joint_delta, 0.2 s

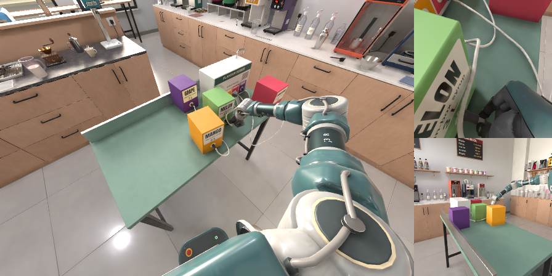R joints 74 58 -108 69 -104 39 -66, 618 -403 52, 33 51 -79, 19 -86 -48, 0, tips 12 43 122, 16 58 126, 6 44 63, -10 42 56, -22 42 51. Torso joints 837. Base. Camera 119 -37 691, 56 -24 -79, -40 -92 0

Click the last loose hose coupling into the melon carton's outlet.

R500483507481508495491501t508531482i508460477m500500500r500500500l500500500 B500500500
